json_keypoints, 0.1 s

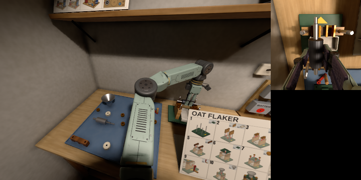R 728 -359 134, 0 0 -100, -96 28 0, 35. Base. Camera 245 1 550, 83 1 -56, 1 -100 0
{"arm": {"points": [727.8, -359.4, 254.1, 754.0, -366.9, 134.1, 701.2, -351.5, 134.2]}, "base": [0.0, 0.0, 0.000]}

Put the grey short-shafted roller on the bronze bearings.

{"arm": {"points": [726.6, -359.3, 251.1, 748.6, -365.6, 131.0, 704.4, -352.7, 131.1]}}
